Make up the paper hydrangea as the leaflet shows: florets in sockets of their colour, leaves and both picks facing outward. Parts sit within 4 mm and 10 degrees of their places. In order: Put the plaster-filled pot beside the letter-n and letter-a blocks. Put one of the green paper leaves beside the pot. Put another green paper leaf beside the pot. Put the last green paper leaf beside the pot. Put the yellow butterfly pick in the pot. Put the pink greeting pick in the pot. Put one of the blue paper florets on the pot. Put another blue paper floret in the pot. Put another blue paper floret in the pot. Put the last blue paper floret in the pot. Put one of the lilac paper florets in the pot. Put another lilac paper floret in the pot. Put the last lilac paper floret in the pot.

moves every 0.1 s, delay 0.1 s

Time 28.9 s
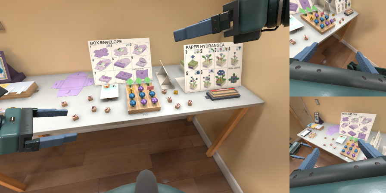C540 R523518325431538562566497575110e604558287 L444576300571550550562490422110e390601222 E501540

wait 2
L502499501
L504497502501502499500
L507495503501503498500
L510494503502504498500
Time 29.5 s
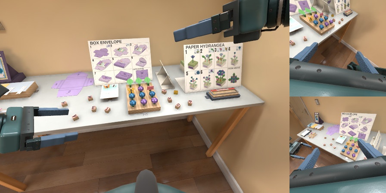C540 R523518325431538562566497575110e604558287 L445575301572549549561490421110e390601223 E501540

L513492504502505497500
L516491505502506496500
L518489505503507496500
L521487505503507496500
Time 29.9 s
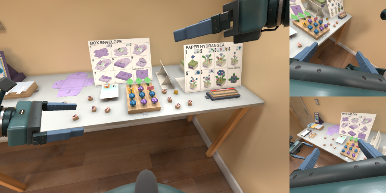C540 R523518325431538562566497575110e604558287 L451571303578544545554490416110e389600228 E501540

L523486505503508496500
L524485504503509496500
L525484503503510497500
L527484502503510497500e499492530
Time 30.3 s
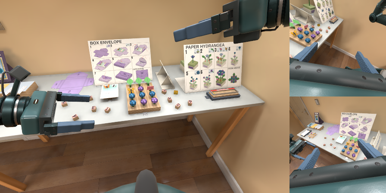C540 R523518325431538562566497575110e604558287 L461565305585537536542491410110e388599239 E501540

L528485501503511497500e498489529
L528485500502511498500e498486530
L527486500502510499500e498483530
L527487499501510500500e497480530
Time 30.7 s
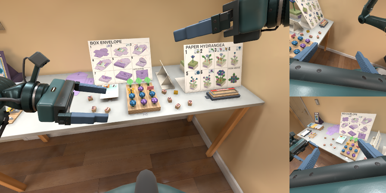C540 R523518325431538562566497575110e604558287 L474559305591534523527493404110e388594252 E501540

L527489498501510500500e497477529
L525491499500509501500e496475527
L523493499500507502500e497473526
L521495500500506503500e496470523
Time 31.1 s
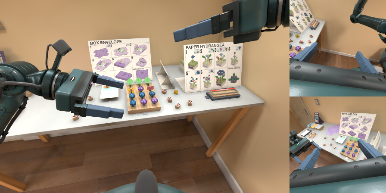C540 R523518325431538562566497575110e604558287 L485554305593535510513494401110e386584265 E501540

L519498502500505504500e496468521
L516500504499503505500e497466519
L513501506499502505500e497466516
L509502508499501505500e496465512
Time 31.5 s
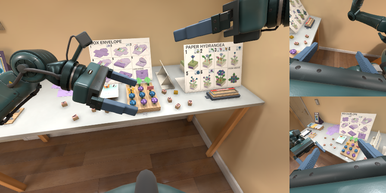C540 R523518325431538562566497575110e604558287 L493554306591542504507494400110e385571275 E501540

L506504511499499506500e495464509
L503504514499497506500e496464507
L499504517499495506500e495465503
L495504519499494505500e494466499
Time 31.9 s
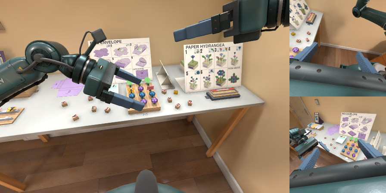C540 R523518325431538562566497575110e604558287 L495555311587549504509493401110e383555279 E501540

L492503520500493505500e495467498
Re499501501 L490502522500492504500e495470496
L487500523500491504500e496471494
L485499523501491503500e494473491
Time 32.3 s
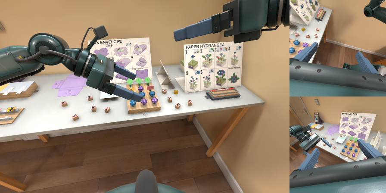C540 R523518325431538562566497575110e604558288 L491557321582555513521493402110e381541278 E501540

L483499523501491502500e496476491
L481497523501491502500e496478490
L480496522502491502500e497479490
L480495520502491501500e497483490
